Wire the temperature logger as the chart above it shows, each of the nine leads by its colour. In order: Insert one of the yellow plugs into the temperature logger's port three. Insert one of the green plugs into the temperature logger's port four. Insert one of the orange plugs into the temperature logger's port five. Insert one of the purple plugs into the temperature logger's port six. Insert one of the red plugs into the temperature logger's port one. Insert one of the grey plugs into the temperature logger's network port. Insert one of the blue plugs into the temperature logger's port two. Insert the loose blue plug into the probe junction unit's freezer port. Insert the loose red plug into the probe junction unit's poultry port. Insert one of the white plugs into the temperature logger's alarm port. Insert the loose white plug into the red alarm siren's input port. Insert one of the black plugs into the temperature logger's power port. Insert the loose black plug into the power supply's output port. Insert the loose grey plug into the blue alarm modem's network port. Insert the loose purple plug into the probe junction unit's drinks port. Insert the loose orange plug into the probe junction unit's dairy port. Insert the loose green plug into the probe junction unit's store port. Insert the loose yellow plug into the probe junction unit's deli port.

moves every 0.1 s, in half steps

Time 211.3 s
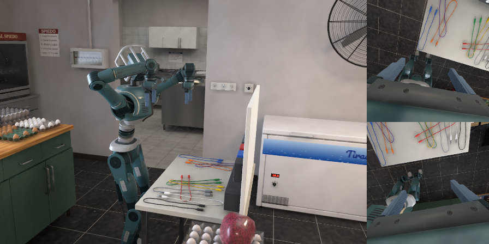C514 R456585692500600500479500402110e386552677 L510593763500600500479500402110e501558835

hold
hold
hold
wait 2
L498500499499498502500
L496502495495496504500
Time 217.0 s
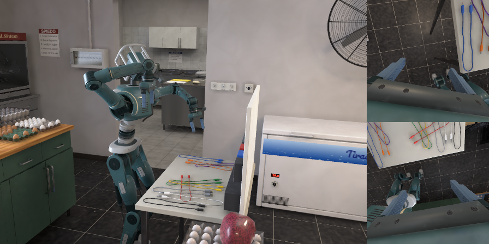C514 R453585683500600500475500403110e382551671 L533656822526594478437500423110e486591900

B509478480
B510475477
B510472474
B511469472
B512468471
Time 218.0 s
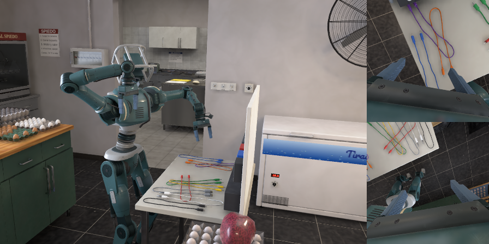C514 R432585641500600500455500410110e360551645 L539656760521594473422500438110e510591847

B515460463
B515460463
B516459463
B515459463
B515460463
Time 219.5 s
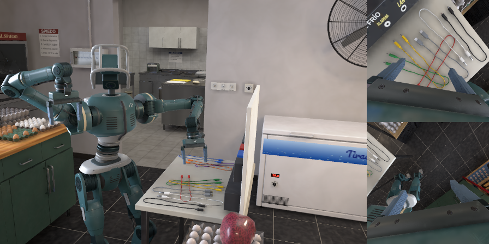C514 R375585582500600500426500433110e309551611 L518656653510594467405500470110e522591745

B508479481
B507482484
B506485486
B505488489
B504492492
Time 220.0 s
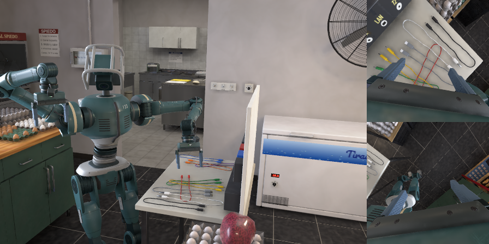C514 R365585575500600500422500437110e300551608 L512656638508594467403500476110e520591729

B502495495
hold
hold
hold
hold
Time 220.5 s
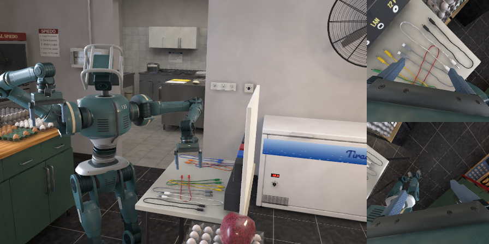C514 R362585574500600500422500438110e299551607 L510656636508594467403500477110e520591727

hold
hold
hold
R521502501502498497500 L520508506500498500460
R547506504507492493500 L546518510500492500460
R580510509514486485500 L572528518500470500460
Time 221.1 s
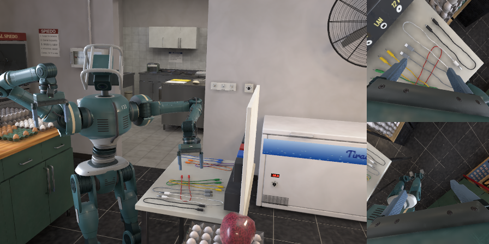C514 R367585574502600502423503436110e301549605 L515658637509594467403500474097e520592728

R604512512523480479500 L589532521500448500460
R619512515531472475500 L589532521501434498460
R622512517536468471500e566500426 L581528519501428498460
R624510518541466469500 L576528518501428498460
R621508519546464470500 L575530520501430498460e505502477
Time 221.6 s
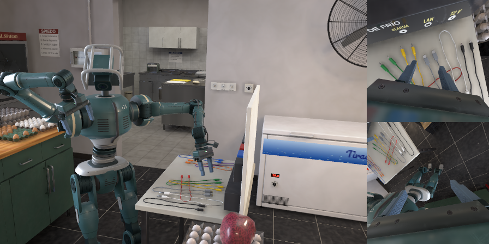C514 R397589578519592533446538425110e318546589 L537666642525594478434500425052e520595727

R611506517542468475500e590518427 L569542518499440497500e507504471
R600506514537472479500e584550418 L564554515499448497500
R596506514535474482500e588572414 L547558511500462500500
R601506513535476487500e600582422 L526554507500482500500
R594508513531480489500e603576440 L511544505
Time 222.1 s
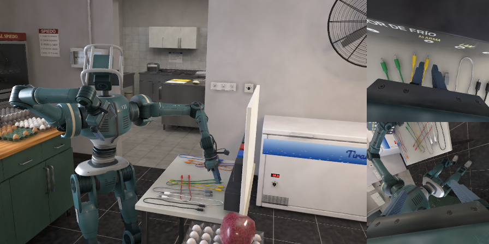C514 R425590582520571567474570434110e343559569 L551679645532594489468500405021e522598719

R575506510522486492500e579556465 L503524502
R543502507510492495500e549530484 L500506500
R517502504504498498500
hold
hold
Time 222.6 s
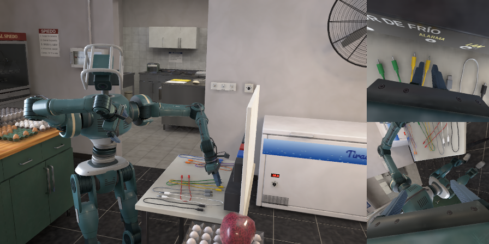C514 R436591583517563576481578440110e355567564 L552682645533594489468500405021e522599719

hold
hold
L498504499
L498508499
L498512499
L500512500
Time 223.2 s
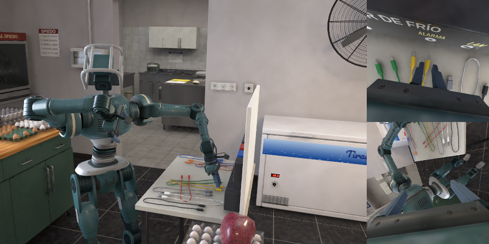C514 R436591583518563576481578440110e355567564 L552683645533594489468500405021e522599718

L498512499
L497512501
L497512501
L500512500
L500512500
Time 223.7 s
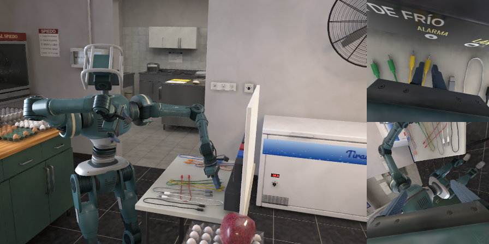C514 R436591583518563576481578440110e355567564 L551687645532594489468500405021e522600717

L500510500
L500510500
L500512500
L500512500
L500512500
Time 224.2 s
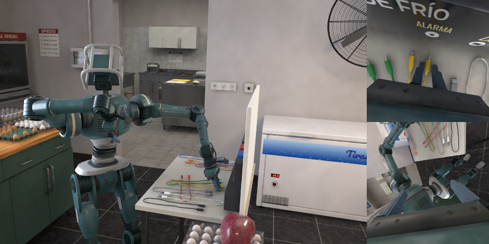C514 R436591583518563576481578440110e355567564 L551690645533594489468500405021e522602716

L500512500
L500500500
hold
hold
hold
hold
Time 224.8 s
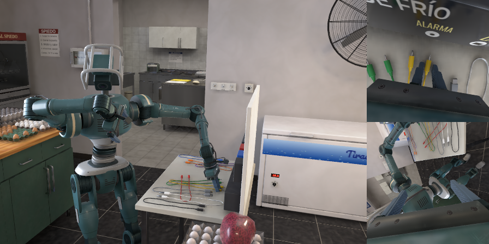C514 R436591583518563576481578440110e355567564 L551690645532594489468500405021e522602716

hold
L500500500500500500479
hold
hold
hold
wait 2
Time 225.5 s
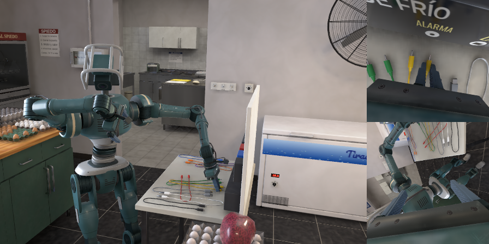C514 R436591583518563576481578440110e355567564 L551690645532594489468500405011e522602716

L499480502
L497454501
L489422502499502502500
L481396504499506502500
L470380507500508500500
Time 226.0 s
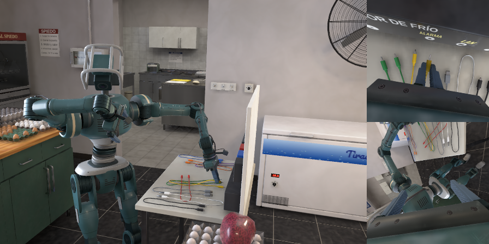C514 R436591583518563576481578440110e355567564 L549675646532594488466499406011e521597723

L459372509500508500500e488464545
L450372511502510501500e487464542
L447372511502512501500e488470533
L450374511502514501500e490478527
L455370507500514500500e492472516
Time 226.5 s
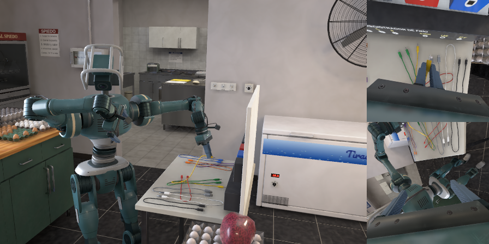C514 R436591583518563576481578440110e355567564 L538645649531594485458500409011e518589733

L462368504500514500500
L470366502500514500500
L476362501498516496500
L479362499495516490500
L485360497488514482500e494458491
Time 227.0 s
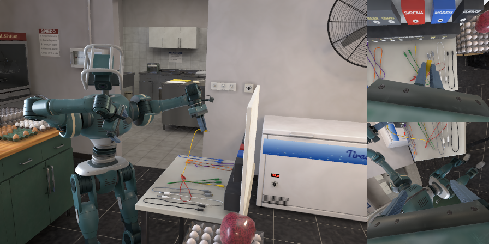C514 R436591583518563576481578440110e355567564 L529605650532592478445500417011e517581732

L489360495484514478500e492458495
L493358496478512472500e491464499
L495360497476512468500e490468501
L494372498476510468500e489470502
L496390500478510472500
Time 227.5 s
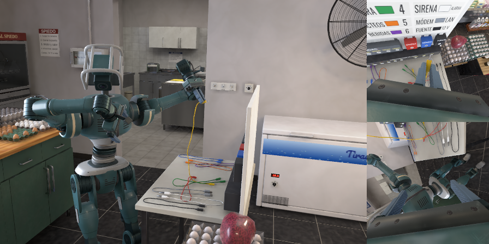C514 R436591583518563576481578440110e355567564 L526569650550575457436500424011e515571732

L496410500481508478500
L497430501485506483500
L497442501487504487500
L497444501489504488500
L497448501489504488500
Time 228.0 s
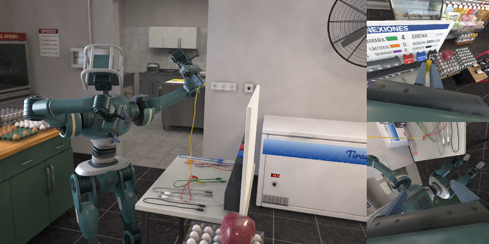C514 R436591583518563576481578440110e355567564 L525549650558560445431500427011e513568732

L497450501489502488500
L496452502489502488500
L494450501489504488500e493486503
L496440502487504487500e492484505
L495430504485504486500
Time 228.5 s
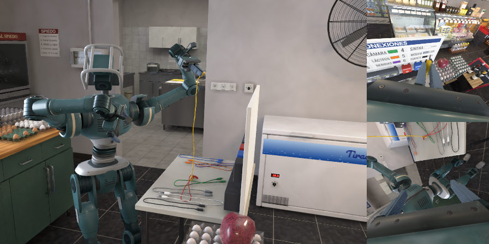C514 R436591583518563576481578440110e355567564 L524535650562547437429500429011e512564732

L494412506479504481500
L493402507476502478500
L494414506480502480500
L495436504485500486500
L496466502493500493500
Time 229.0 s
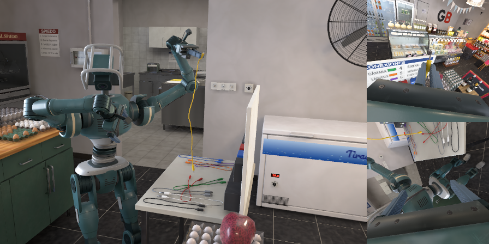C514 R436591583518563576481578440110e355567564 L522513652567525430427499431011e510559730

hold
hold
hold
hold
hold
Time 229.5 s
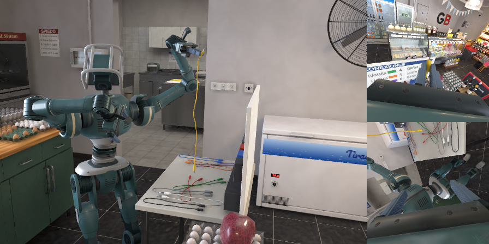C514 R436591583518563576481578440110e355567564 L522512652567524429427500431011e510559730

L501502498
hold
hold
hold
hold
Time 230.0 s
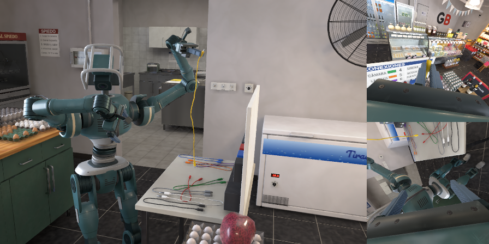C514 R436591583518563576481578440110e355567564 L522512652567524429427500431011e510559729

hold
hold
hold
hold
hold
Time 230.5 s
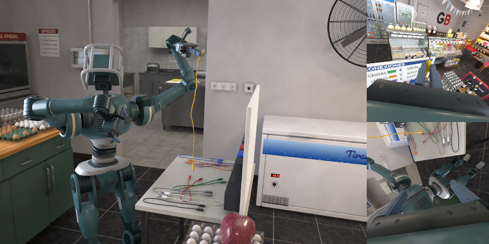C514 R436591583518563576481578440110e355567564 L522512652567524429427500431011e510559729

hold
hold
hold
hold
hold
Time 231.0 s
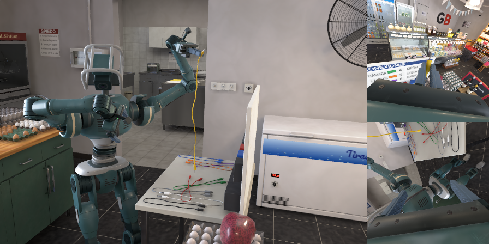C514 R436591583518563576481578440110e355567564 L522512652567524429427500431011e510559729

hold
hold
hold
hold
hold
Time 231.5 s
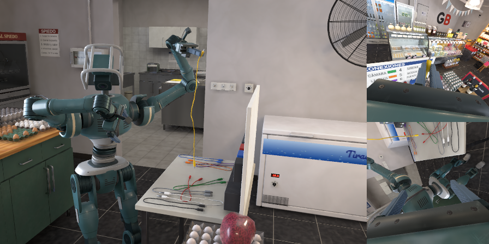C514 R436591583518563576481578440110e355567564 L522512652567524429427500431011e510559729

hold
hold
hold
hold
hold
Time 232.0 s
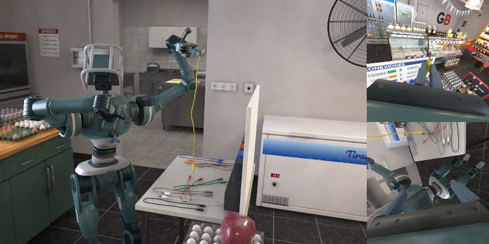C514 R436591583518563576481578440110e355567564 L522512652567524429427500431011e510559729

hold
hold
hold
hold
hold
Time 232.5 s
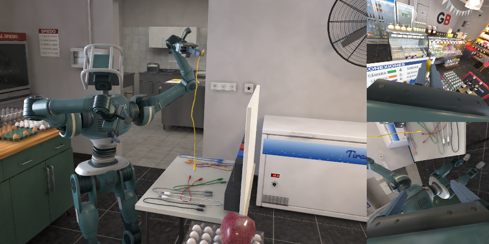C514 R436591583518563576481578440110e355567564 L522512652567524429427500431011e510559729

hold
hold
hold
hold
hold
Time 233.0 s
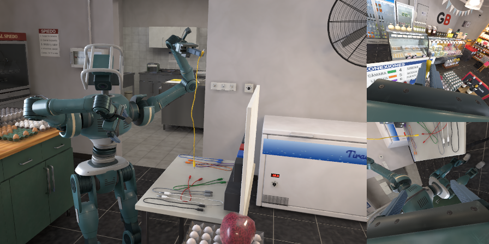C514 R436591583518563576481578440110e355567564 L522512652567524429427500431011e510559729

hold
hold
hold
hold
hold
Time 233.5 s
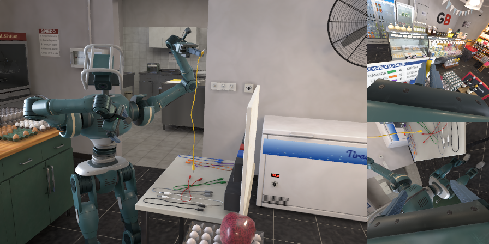C514 R436591583518563576481578440110e355567564 L522512652567524429427500431011e510559729

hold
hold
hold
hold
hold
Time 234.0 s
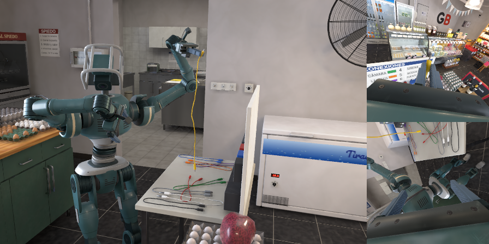C514 R436591583518563576481578440110e355567564 L522512652567524429427500431011e510559729

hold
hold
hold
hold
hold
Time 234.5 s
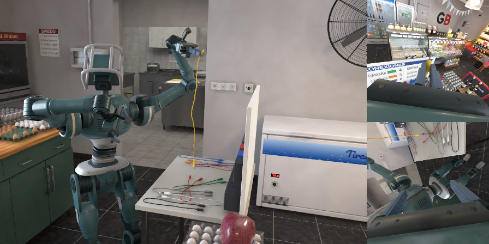C514 R436591583518563576481578440110e355567564 L522512652567524429427500431011e510559729

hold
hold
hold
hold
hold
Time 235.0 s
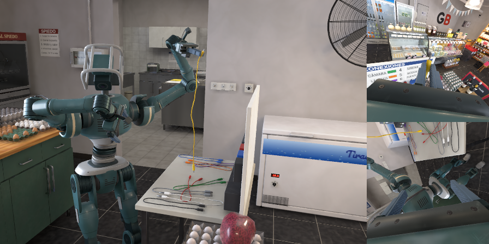C514 R436591583518563576481578440110e355567564 L522512652567524429427500431011e510559729

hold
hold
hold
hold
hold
